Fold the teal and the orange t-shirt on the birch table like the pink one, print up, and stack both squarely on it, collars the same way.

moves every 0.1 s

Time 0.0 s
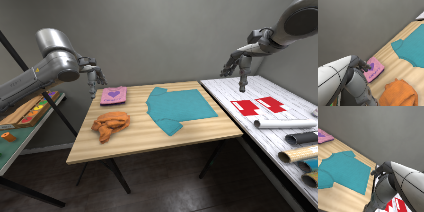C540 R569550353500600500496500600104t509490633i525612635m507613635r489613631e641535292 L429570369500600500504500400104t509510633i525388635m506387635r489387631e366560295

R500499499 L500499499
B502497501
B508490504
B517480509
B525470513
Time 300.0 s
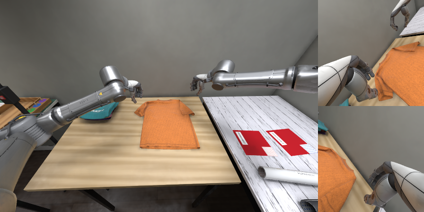C540 R559601413494599510455489589033t514526634i525575636m507575636r488576631e621530314 L469599387505599510460511409033t515474634i525425635m507425635r489424631e387579310

R494503492499488499500t500501500i500499500m500499500 L521499470498513501500t500499500m500501500r500501500
R494504491499488499500 L523499470499514501500
R493504491499487499500i500499500r500499500e494499505 L525499470499515501500t500499500i500501500m500501500r500501500
R493505492499486499500e494503506 L526499470498515501500
R493506492499486498500t500501500i500499500m500499500e495508506 L527499471498515501500t500499500m500501500r500501500
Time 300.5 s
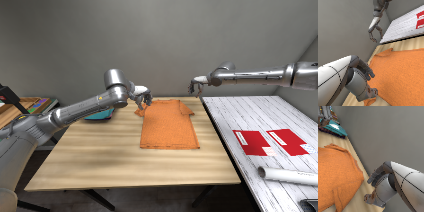C540 R556604409494600506435491575032t515527634i525574635m507574636r488575631e620529315 L482599371505600507437508423031t515473634i525426635m507426635r489425631e388579311

R493507491499486498500e496510505 L529500473499515500500
R493506491499486499500r500499500 L531501474499514500500
R493507491499485499500 L530504475499513501500
R494507492499485499500t500501500 L532506476499513501500t500499500i500501500
R494508492500486499500 L533509476499513501500
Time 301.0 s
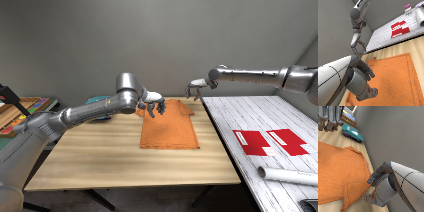C540 R552609404495600503416494555030t515528634i525574635m506574636r489574631e619536317 L499601357504600504419506442029t515472634i525427635m506427635r489426631e396580316

R493510492500487498500i500499500m500499500 L532511477499513501500m500501500r500501500
R494510492499487498500 L532513479499513501500
R494510493499487499500 L532514481499512501500
R494510494500488499500 L532515482499511500500
R494510494500488499500 L531516483500511500500
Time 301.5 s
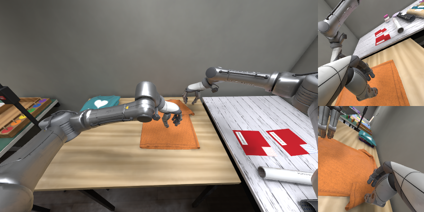C540 R549615401497600502406496532028t515528634i525573635m506573636r489574631e616543319 L518609347502600501407503463028t515472634i525427635m506428635r489427631e410583321

R494510493499489499500 L530516484500510500500
R494510494499490499500t500501500r500499500e488509509 L529515486500509500500
R495510495500490498500 L527514488500509500500
R495509495500491498500 L525514489500509500500t500499500i500501500
R496509495500491499500 L524514489500508500500
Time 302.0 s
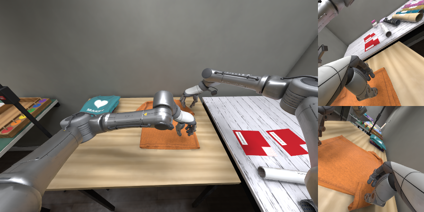C540 R547621398499600501401499513028t515529635i525573635m506573636r489573631e612548323 L533618340501600501402501481028t515471635i525428635m506428635r489427631e423587323

R496508496500492500500i500499500m500499500 L523513491500507500500
R496507496499493499500 L522513492500507501500
R496508496499493499500 L522513493500507500500m500501500r500501500
R495508496500493499500 L521512493500506500500
R497505496500495499500 L515508494500505500500
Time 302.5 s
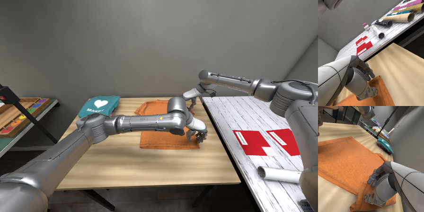C540 R545626397500600500400500499027t515529635i525572635m506572635r489573631e608552325 L546626336500600500400500494027t515471635i525428635m506428635r489428631e435589324

R498501497 L507503497
R499499499500499500500
hold
hold
hold
hold
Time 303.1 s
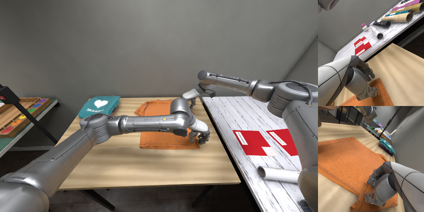C540 R545627396500600500400500496027t515529635i525572635m506572635r489573631e607553325 L548627336500600500400500496026t515471635i525428635m506428635r489428631e437589324

hold
hold
R500501500 L498502500
R500504500 L499505499
R500507499 L499507499
R500508499 L500509499
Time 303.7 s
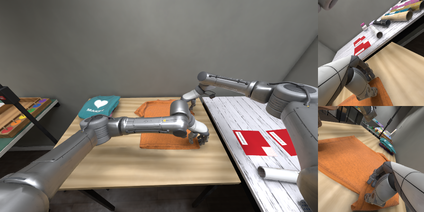C540 R545629397500600500400500496027t515529635i525572635m506572635r489573631e607555325 L548629336500600500400500496026t515471635i525428635m506428635r489428631e437591324

R500508499 L500510499
R500508499 L499509499
R500506499 L499507499
R500504500 L500505499
R499502499 L500503499
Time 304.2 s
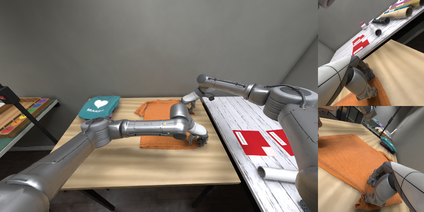C540 R546633397500600500400500496026t515529634i525572635m506572635r489573631e606557326 L548633336500600500400500496027t515471635i525428635m506429635r489428631e437593323

hold
hold
R499502499t500502500i500499500m500498500r500499500 L498502499t501497500i500502500m500502500r500502500
R498501499t500505499i500498500m500499500r500495500 L496502499t500495499m500501500r500504500
R497501499t501512497i500494499m500497499r500493500e494499504 L495502499t501489497i500506498m500503499r500506500
R496501499t502517495i499491498m500495499 L496502499t501483495i499509497m500504498r500505500
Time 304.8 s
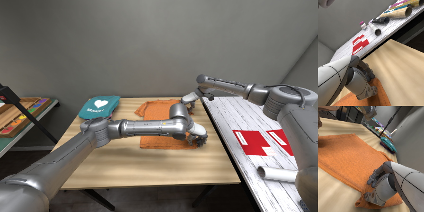C540 R545633397500600500400500496019t516534634i525569635m506569635r489568631e605557326 L547634336500600500400500496019t516466633i525431635m506431635r489432631e436593323

R496501499t501515496m500496499r500497500 L496502499t501485496m500504499
R497501499t500510497i499494498m500497499r500498500 L496501499t500491497
R497500499t499506499m500497500r500497500 L495500499t499495499i500503500m500502500r500501500
R497500499t499505498i500496499 L495500499t499496499m500502500r500502500
R496500498t499506498i500495499r500498500 L495500499t499496499i500504499m500502500
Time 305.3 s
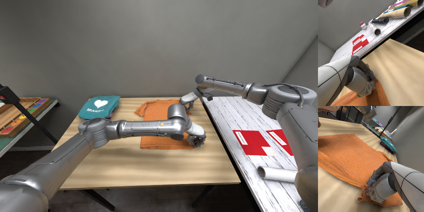C540 R544633397500600500400500496003t518545631i524563634m507564634r489563631e605556327 L546634336500600500400500496002t518454631i524437634m506435633r489436631e434593322

R496500498t500507498m500497499r500498500 L496500499t499495499i499505499m500503500r500502500
R497500499t500507498i499495499 L496500499t499495499r500502500
R497500499t500508497m500497499r500498500 L496500499t499495498i499506498r500502500
Rt500508497i499494498 Lt500494498i500507498m500503500r500502500
Rt500508497 Lt500494498r500502500
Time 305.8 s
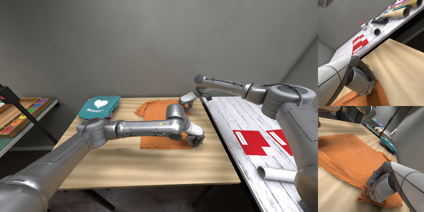C540 R542633397500600500400500496002t518545632i524562634m507563634r489561631e604556327 L544634336500600500400500496000t518454631i524437634m506437634r489439631e433594322

Rt500508497 Lt500493498
Rt500508497m500497499 Lt500492497i499507498m500503499r500502500
Rt500508497 Lt500492497
Rt500509497 Lt500492497
Rt500509497r500499500 Lt500492497
Rt500509497 Lt500492497
Rt500509497 Lt500492497
Rt500509497i499493498 L498500499t500492497
R498497499t500509497 L498498499500500501500t500492497
R496492499500500501500t500509497m499496499 L497495499500500502500t500492497i499508497
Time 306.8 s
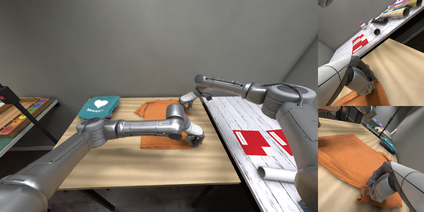C540 R542632397500600500400500496001t518545632i524562634m507563634r489559631e604556327 L544634336499600500400499496000t518454632i525438635m507438634r489441632e433593322

R495488500500500502500t500509496r500499500 L497491499500500502500t500491497r500501500
R495485500501500503500t500510496 L497488499500500502500t500491497
R496484500501500503500t500510496 L496487499500500503500t500491497
R496485500500500503500t500510497 L496488499500500503500t500491497
R495487500t500510497 L497490499500500502500t500491497m500503500
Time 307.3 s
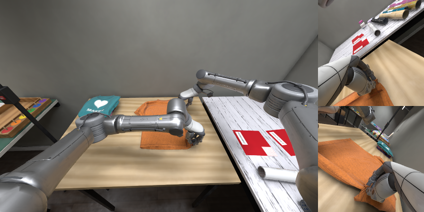C540 R540625398494600500400494496001t518545632i524562635m506562634r489559631e605555326 L542628336494600500400494496000t518454632i525438635m507438634r489442632e434588325

R496489500500500502500t500510496i500492497 L497492499500500502500t500491496m500503499
R498493499t500510496m500496499r500499500 L498495499t500491496m500504499r500501500
Rt500510496 Lt500491497i498508498
Rt500510496 Lt500491497
Rt500510496 Lt500490496
Rt500510496 Lt500489496i499509497m499504499r500501500
Rt500510496 Lt500489496
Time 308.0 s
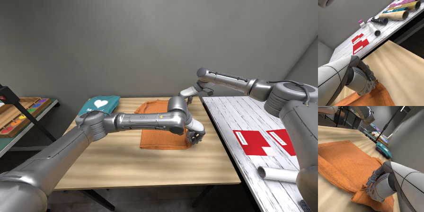C540 R539623398493600500400493496000t518545632i525561634m506562635r489558631e605554326 L542626336493600500400493496000t518454632i524439635m507440634r489443632e434586325

R498499498t500510496 Lt501489496
Rt500510496 Lt501488496i499509497r500501500
Rt500510496 Lt501488496
Rt500510496 Lt501488496i498510497
Rt500510496 Lt501489495m500504498r500501500
Rt500510496 Lt501488495
Rt500510496 Lt501488495i499510496
Rt500510496 Lt501487495
Rt500510496 Lt501487495
Rt500510496 Lt501488495
R498498499t500510496 Lt501488495
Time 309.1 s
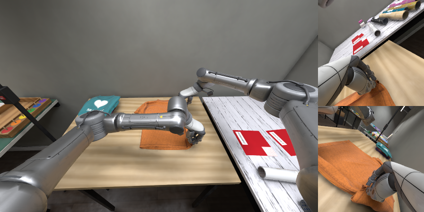C540 R539623397493600500400493496000t518545632i525561634m506562635r489558631e605554326 L542626336493600500400493496000t518454633i526440635m506442634r489445632e434586325

R495494501500500499500t500510496 L498498498500500498500t501488495
R491489502t500510496 L496497498500500497500t501488495
R489487502500500498500t500510496e489492506 L495496499500500497500t501488495
R488488503t500510496e488492506 L495496499500500497500t501488495
R487488504500500498500t500510496 L495497499500500496500t501488495
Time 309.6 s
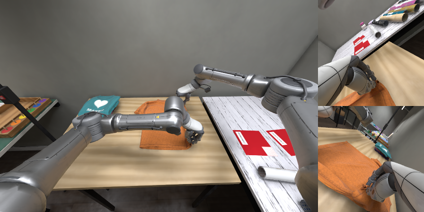C540 R535618399495600500400495496000t518545632i525561634m506562635r489558631e602550328 L540625335497600500400497496000t518454633i526440635m506442634r489445632e431588325

R486488503500500498500t500510496 L494497499500500496500t501488495
R484488503501500498500t500510496 L493497499500500495500t501488495
R483490504501500498500t500510496 L493498499500500495500t501488495
R480493504500500498500t500511496 L492499499501500495500t501488495
R479495504500500497500t500511496 L491499499500500494500t501488495
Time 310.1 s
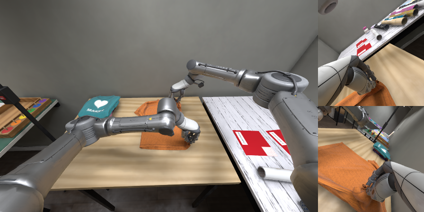C540 R526614402499600500400499496000t518545632i525561634m506562635r489558631e594548332 L537624335506600500400506496000t518454633i526440635m506442634r489445632e424591322

R477499504500500495500t500511496 L490499498500500494500t501488495
R475501504501500494500t500511496e469496511 L490500499500500494500t501488495
R474505503501500494500t500511496e468497509 L490501499500500494500t501488495
R475506503501500494500t500511496 L489502498500500494500t501488495
R476508502501500494500t500511496 L490502498501500494500t501488495
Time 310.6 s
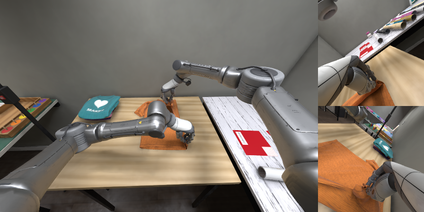C540 R514615404509600500400509496000t518545632i525561634m506562635r489558631e580546336 L533625335518598500402518496000t518454633i526440635m506442634r489445632e415596317

R479509502501500494500t500511496 L491503499500500494500t501488495
R482510501501500495500t500511496 L493503499500500495500t501488495
R485511500501500495500t500511496 L493505499500500495500t501488495
R488512499500500495500t501511496 L494506499500500495500t501488495
R489513499500500496500t501511496 L495506498500500496500t501488495
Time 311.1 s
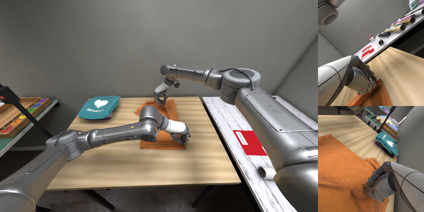C540 R505622405519598500402519496000t518545633i525561634m506562635r489558631e567549338 L529627335528596501404528496000t518454633i526440635m506442634r489445632e409601311

R490513499501500496500t501511496 L495506498500500497500t501488495
R492513499501500496500t501511496i498492498 L496505499500500497500t501488495
R494512499501500497500t501511496 L496505499500500496500t501488495
R495511498501500497500t501511495m500495498r500499500 L497505499501500497500t501488495
R497506498t501512495i499492497 Lt501488495
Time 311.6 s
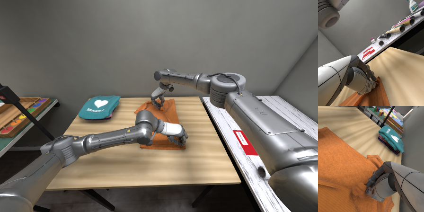C540 R501629406526597501403526496000t518544633i524561635m506561635r489557631e559553338 L527630335534594501406534496000t518454633i526440635m506442634r489445632e405605307

Rt501512495 Lt501488495
R501498499t501513495i499492497 L500500499500500500500t501488495
Rt501513495 Lt501488495
Rt501513495 Lt501488495
Rt501513495 Lt501488495
R501499498t501513495 L501500499t501488495
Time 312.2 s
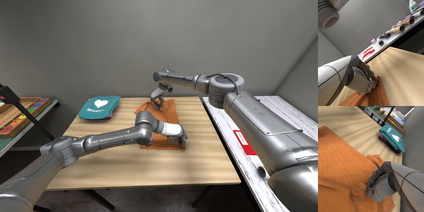C540 R501630406526597502404526496000t518544633i525560635m506561635r489557631e558553338 L527631335534594502406534496000t518454633i526440635m506442634r489445632e405605306

R502499498t501513495 L502500499t501488495
Rt501513495e494499500 Lt501488495
Rt501513495 Lt501488495
R500498499500500500500t501513495 Lt501488495
Rt501513495 L500500498t501488495
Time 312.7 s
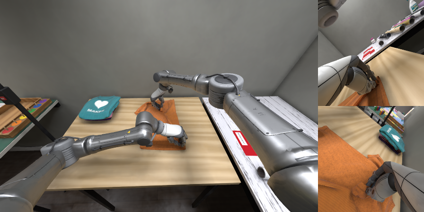C540 R501631406526597502404526496000t518544633i525560635m506561635r489557631e558553338 L527632335534594502406534496000t518454633i526440635m506442634r489445632e405605306

Rt501513495 Lt501488495
R499499498t501511496i499493498m500496499 L500499499t501490496i498509497m500503499
R498499498t500505499i499496499m500498500r500502500 L498499499t500497499i498505498m501500500r500497500
R497499498t499495501i500503500m501503500r500508500 L497499499t499506501i499498500m501495501r500492500
R497498498t499492501i500505500m501504500r500509500 L496499499t498510502i500495500m500493501r500492499
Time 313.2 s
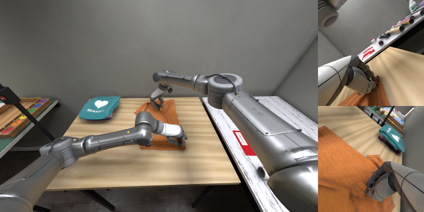C540 R500631406526597501404526496001t517544633i524560635m506561635r489558631e557553338 L527632335534594502406534496000t518454633i525440635m506441634r489443631e404605306

R497498498r500506500 L496499499i500496500m500495501r500494500
R497499498t499492501i500506501m500505501r500505500 L497499499t499508500i500495500m500495500r500494500
R496499498t499497500i500503500m500503500r500502500 L497499498t500503500i500498500m500498500r500496500
R496499498t499495500i500505500m500505500r500505500 L497499498t499504500i500495500m500495500r500495500
R495497498500501501500t499496500i500504500m500504500r500505500 L495498499t499505500i500494500m500495500r500494500
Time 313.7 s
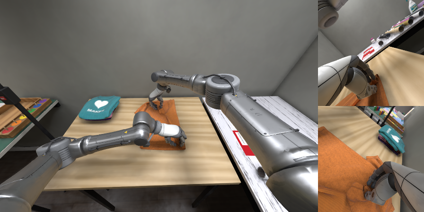C540 R498630406526597501404526496018t516534634i525567635m507568635r489568631e555553338 L525632335534594502406534496016t516466634i525434635m506434635r489433631e402605305

R493494498500501503500 L491496499500500502500
R490492498500501504500 L487494499500500503500i500498500
R488491498500502504500 L486493499500500504500
R487490498500502505500 L485492498500500504500
R486489497500503505500 L483491499499500505500
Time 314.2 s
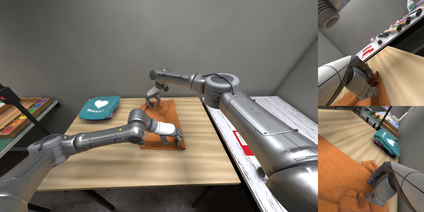C540 R492627405519598500402519499025t515530634i525571635m507571636r489572631e554553338 L517629334529596502404529496026t515470634i525428635m507429635r489427631e397600305

R484487497500504506500 L481489499499500505500
R482484497501505506500 L480487500500500505500
R481483495501506506500e501491500 L479486500500500506500
R480484495501507507500 L478485501500500507500
R480487495501507507500 L477487501500500507500
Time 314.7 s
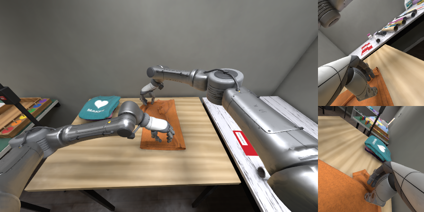C540 R481619404508600500401508509025t515530634i525571635m507571636r489572631e556548338 L505622335519598501402519496026t515470634i525428635m507429635r489427631e389589307

R481493494501507506500 L476492501499500506500
R482497495501507505500 L476496501499501506500
R483499495501507505500 L476499500500501506500
R485500495501507504500 L478500500500500505500
R487501495501507504500e496497500 L480501500499500505500e493494497
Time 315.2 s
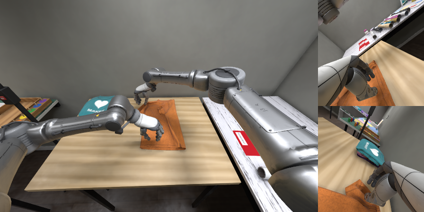C540 R470618402499600500403499523025t515530634i525571635m507571636r489572631e557547338 L491620335509600501400509496026t515470634i525428635m507429635r489427631e381580304

R488501496501506503500 L481502500500500505500e491490497
R490502496501505503500 L483502499500500504500
R491502496501505503500 L485502499500500504500
R493504495501505502500 L486504499500500504500
R495502496501503502500 L490503499
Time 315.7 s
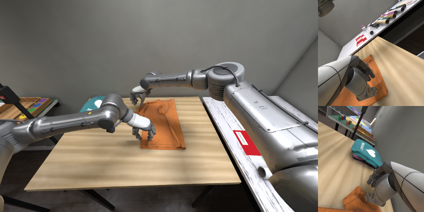C540 R464619400495600502406494533025t515530634i525571635m507571636r489572631e555544338 L481621336501600500400501496026t515470634i525428635m507429635r489427631e376575302

hold
R501500499
R501499499
hold
hold
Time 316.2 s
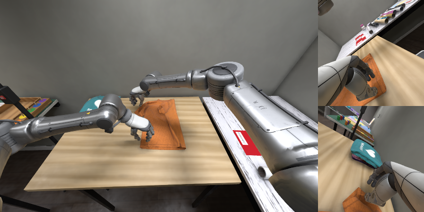C540 R463619400493600502406493533025t515530634i525571635m507571636r489572631e555544338 L480622335500600500400500496026t515470634i525428635m507429635r489427631e375575301

R500499498500498499500 L500502499i500499500r500501500
R499500497500495499500 L499505499t500499500i500501500
R498502497500493499500 L499507499t500496500
R497504497500492498500r500499500 L499509500t500499500m500501500r500501500
R497506497500490498500 L500510500t500498500
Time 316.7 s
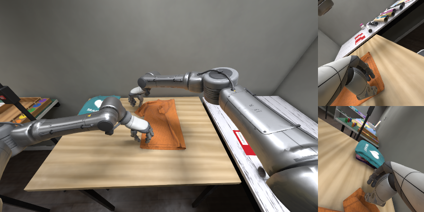C540 R462620400496600502403495524025t515530634i525571635m507571636r489572631e552548338 L479625336500600500400500496023t516468634i525429635m507429635r489429631e375577300

R498509497499489498500t500501500 L500510499t500494498i500504499m500502499r500501500
R499511497499489497500 L500511499t499500500i500499500m500499500
R499513497500490497500 L500511499t500496499i500502500m500501500
R499514498500492498500 L501510499t500492498i499504499m500502500
R501515498500493499500 L501509499t501487496i499507498m500504499
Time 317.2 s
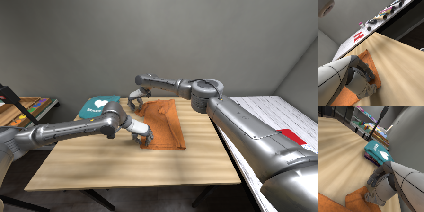C540 R461628399500600500400500505024t515531634i525571635m507571636r489571631e543557336 L479631336500600500400500496015t517463633i524432635m507431635r489429631e376580299

R501516498500495500500 L501508499t499506502i500498501m500500501
R501516498500497500500 L501506499m500498501
R501511498
Lt499505501i501495501
Rt500499500 Lt499505500i501495501m500498501
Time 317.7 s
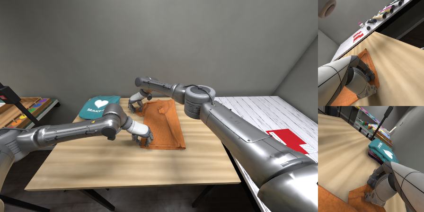C540 R461634400500600500400500500024t515531634i525571635m507571636r489571631e537562335 L479634336501600500400501496016t516465634i524434634m506432635r489429631e376582299

Lt499506500i501494501m500497501
Lt499506501i501493502
R502502498 Lt500502500
Lt500499500i501494502
Ri500498500m500498500r500499500 Lt500497500i501497501m500500501r500501500
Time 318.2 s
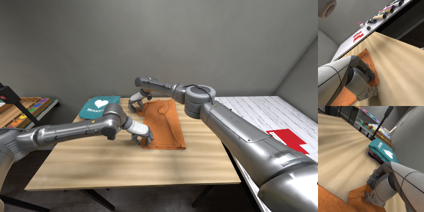C540 R461634399501600500400501500024t515531634i525571635m507571636r489571631e537562335 L479633336501600500400501496023t515470634i525432635m507430635r489430631e376582299

R503502498t500501500r500496500 L502502499i500499500r500504500
R504502498t500508499i500495499m500497499r500494500 L503503499t501493498i500503499m500501499r500506500
R504502498t501514496i499492497m499496498r500495500 L503502499t500498500i500501501m500502500r500501500
R504502498t501515496i499491497m499495498r500497500 L503502500t500498500i500498501m500500501r500502500
R503501498t500510497r500498500 L503502500t500493498i500501500m500501500
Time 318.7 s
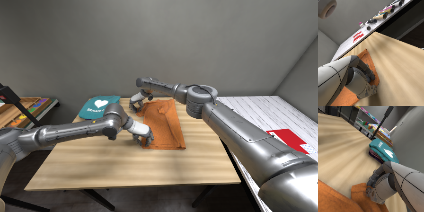C540 R462634399500600500400500500003t518545630i524562633m506565633r489565631e539562335 L480634336501600500400501496015t516465634i524436634m506434634r489434631e376582299

R503500498t499505499r500498500 L503502499t501485495i499504498m500503499r500503500
R504499498t499504499i500497500m500498500r500498500 L503502499t501485495i499505498m500503499
R505499498t499504499r500498500 Lt500491497i500503499r500502500
R505500499t499504499i500495499m500498500r500498500 L502501500t499495499
R504500498t499505499m500498500r500498500 L503501500t499495499i500503500
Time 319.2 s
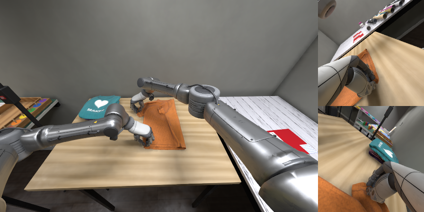C540 R464634399500600500400500500000t518546631i524562634m506563633r489562631e541562336 L481634336501600500400501496001t518454631i524438633m506437633r489437631e377583300

R505500498t499505498i499494499m500498500r500498500 L503501499t499494498m500501500r500501500
Rt500506498m500498500r500498500e498498500 L503501499t500493498m500502501
R504500499t500506498m500498500 Lt500493497i500504499m500502500r500502500
Rt500507498i499493498m500497500r500499500 Lt500492498m500502500
Rt500507498r500499500 Lt500492498m500502500r500502500
Rt500508497m500497499r500498500 Lt500492497
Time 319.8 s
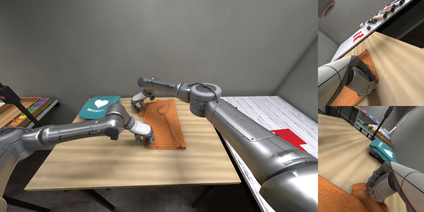C540 R464634399500600500400500499000t518546632i524562635m506560634r489559631e542561336 L482634336501600500400501496000t518454632i525439634m507438634r489440631e378583300

Rt500508497i499492497 Lt500491497i499505499m500503500
Rt500509497 Lt500491497i499506499r500501500
Rt500508497r500499500 Lt500491496m500503499
Rt500508497m500497499 Lt500490496i499506498r500502500
R502500499t500508497 L501501499t500489496i499506498m500503499
R502494501t500508497 L501499499t500489496
R503487503t500508497 L501496499t500489496
R503482503t500509497 L502493499t500489496
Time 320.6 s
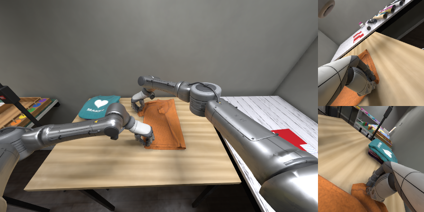C540 R465631400500600500400500500000t518546632i524561635m506560634r489557631e542560336 L482633336500600500400500496000t518455632i524439634m507440634r489442631e378583300

R503481503t500509497 L502492499t500489496
R504481503t500509497 L503492499t500489496i499507498
R504482502t500509497 L503492499t500489496m499503499
R505482502t500509497i499491498m500497499 L504492499t500489496r500501500
R507483501t500509496i499491497r500499500 L504492499t501489496i499508497
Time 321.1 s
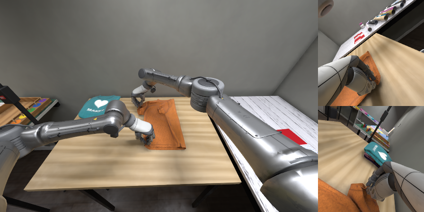C540 R466622403500600500400500500000t518547632i525562635m506560635r489557631e543555337 L483629336500600500400500496000t518454632i524439635m506440634r489442631e378581301

R511483501500499501500t500509496i499490497m500496499 L505493499500500501500t501489496m500503499
R515482501t500510496r500499500 L506494499t501489496
R520482501500499501500t500510496r500499500e514491502 L509495499500500502500t501488496
R525482500500499501500t500511496e519491503 L511494500500500503500t501488496
R529484500500499501500t500511496m500496498e523492502 L512495500500500504500t501488496m500504499r500501500
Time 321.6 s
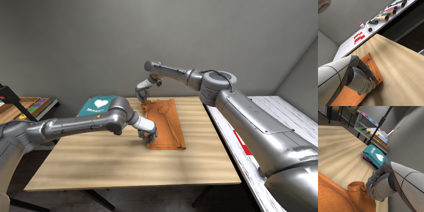C540 R475612404499600500400499498000t518546632i525560635m506559635r489556631e552549338 L487625336497600500400497496000t518454633i525439635m506440635r489443631e382579305

R532487501500499502500t500511496e523496500 L513496499500500504500t501488495i499509497
R532491501500498502500t501511496e523499500 L512497499500500504500t501488495
R531496499499498502500t501511496i498491497 L512500499500500504500t501488495m500504498r500501500
R530501499499498503500t501511496 L511502499500500504500t501488495i498510497
R530503500500497504500t501511496r500499500 L511500500500500504500t501488495
